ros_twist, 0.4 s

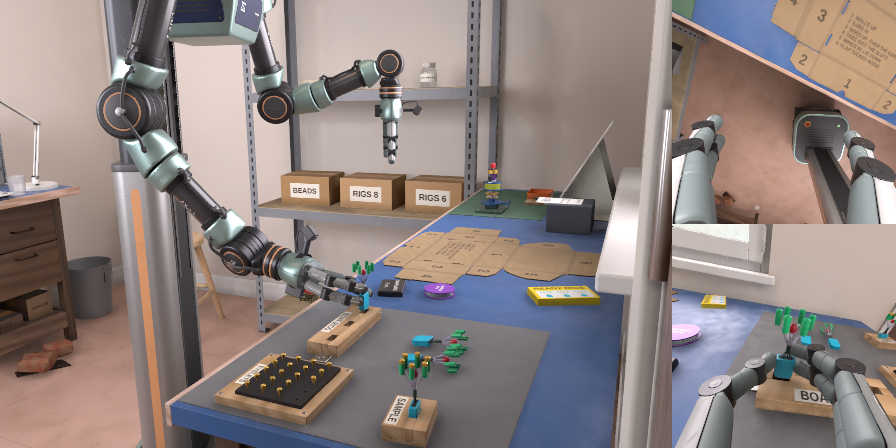R 351 -334 51, 90 -38 -21, -33 -92 22, 14, tips 0 -16 145, 12 14 146, -12 17 147. L 420 313 209, 0 0 -100, 0 -100 0, 126, tips 0 75 145, 12 -74 147, -12 -74 147. Base. Camera 383 -1301 389, -7 97 -22, 100 6 -3

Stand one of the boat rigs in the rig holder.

right_twist: {linear: {x: 0.000, y: 0.000, z: -0.012}, angular: {x: 0.00, y: 0.00, z: 0.00}}
right_gripper: {position: 0.000}
right_thumb: {thumb_x: 0.000, thumb_y: 0.000, thumb_z: 0.000}
right_index: {index_x: 0.000, index_y: 0.002, index_z: 0.000}
right_middle: {middle_x: 0.000, middle_y: 0.000, middle_z: 0.000}
left_twist: {linear: {x: 0.000, y: 0.000, z: 0.000}, angular: {x: 0.00, y: 0.00, z: 0.00}}
left_gripper: {position: 0.126}
left_thumb: {thumb_x: 0.000, thumb_y: 0.000, thumb_z: 0.000}
left_index: {index_x: 0.000, index_y: 0.000, index_z: 0.000}
left_middle: {middle_x: 0.000, middle_y: 0.000, middle_z: 0.000}
cmd_vel: {linear: {x: 0.000, y: 0.000}, angular: {z: 0.000}}
